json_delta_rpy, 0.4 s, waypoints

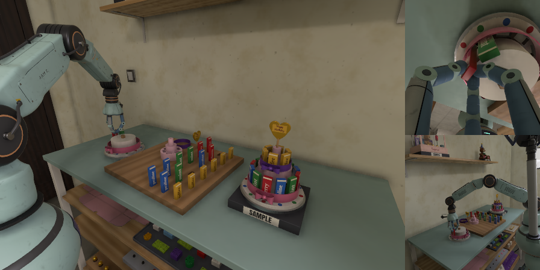R 508 368 949, -5 2 -100, 1 -100 -2, 6, tips 0 -17 146, 6 5 144, -6 5 144. Base. Camera -73 -555 1286, 79 51 -34, 55 -84 0

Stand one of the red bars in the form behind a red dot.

{"arm": {"position": {"x": 0.0, "y": 0.0, "z": -2.0}, "rotation": {"roll": 0.1, "pitch": -0.1, "yaw": 0.0}, "grip": 0.00, "thumb": {"thumb_x": 0.0, "thumb_y": 18.6, "thumb_z": -10.9}, "index": {"index_x": -6.5, "index_y": -12.4, "index_z": -7.0}, "middle": {"middle_x": 6.0, "middle_y": -11.4, "middle_z": -6.5}}}
